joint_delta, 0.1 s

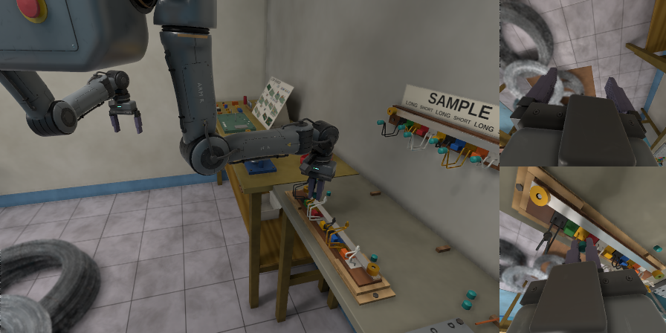R joints -3 -2 51 95 11 -91 -39, 256 -548 908, 0 0 -100, -39 -92 0, 15. L joints 14 -4 8 89 -24 -104 17, 505 239 1002, 0 0 -100, 0 -100 0, 94. Torso joints 637. Base. Camera -493 -440 1387, 88 13 -46, 15 -99 0

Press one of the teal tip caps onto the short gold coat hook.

R499500499503500499501511 L500500500499500501500500 B500500500
